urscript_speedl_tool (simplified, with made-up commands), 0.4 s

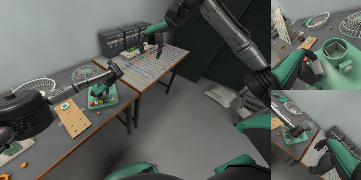R 71 202 422, 0 100 1, -80 0 60, 62, tips 15 8 125, 24 85 126, 7 86 126, -10 40 66, -21 39 59. L -201 472 408, -5 99 17, 96 0 28, 46, tips 15 -16 124, 23 -76 125, 7 -76 125, -10 -43 57, -22 -41 52. Base. Camera 529, 2 72 69, 100 -3 0

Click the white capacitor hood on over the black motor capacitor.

right: speedl(in_tool([0.000, 0.000, 0.000, 0.00, 0.00, 0.00]), a=5)
right: rq_move(90)
right: set_thumb([0.000, 0.000, 0.000])
right: set_index([0.000, 0.000, 0.000])
right: set_middle([0.000, 0.000, 0.000])
right: set_ring([0.000, 0.000, 0.000])
right: set_little([0.000, 0.000, 0.000])
left: speedl(in_tool([-0.005, -0.003, 0.023, 0.00, 0.00, 0.00]), a=5)
left: rq_move(174)
left: set_thumb([0.000, 0.000, 0.000])
left: set_index([0.000, 0.000, 0.000])
left: set_middle([0.000, 0.000, 0.000])
left: set_ring([0.003, 0.001, -0.001])
left: set_little([-0.001, 0.000, -0.003])
set_base([0.000, 0.000, 0.000])
